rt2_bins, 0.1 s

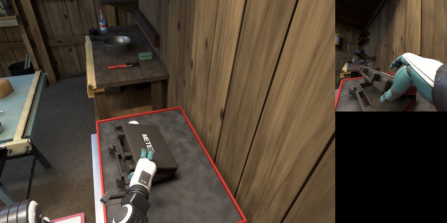R 350 -489 1093, 80 2 -59, 46 -66 60, 84, tips 15 -5 124, 24 94 125, 7 94 125, -10 40 66. Camera -187 -434 1731, 76 -23 -61, -29 -96 0

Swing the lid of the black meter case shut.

0 129 131 118 122 128 133 25 128 128 128 128 129 128 128 129 128 128 128 128
